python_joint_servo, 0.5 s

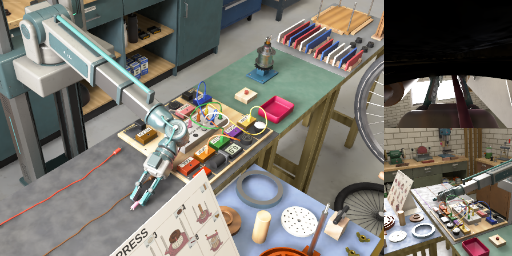R joints 0 78 104 103 -65 -75 -84, 741 -201 18, 17 -87 -45, 98 19 0, 20. Torso joints 624. Camera 1369 -743 960, -49 60 -63, 75 66 5
arm.servo_j([0.004, 1.369, 0.104, 0.103, -1.132, -1.309, -1.472])
arm.gripper.move(0.020)
torso.move(0.624)

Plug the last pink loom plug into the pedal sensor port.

arm.servo_j([0.004, 1.369, 0.104, 0.103, -1.130, -1.308, -1.472])
arm.gripper.move(0.000)
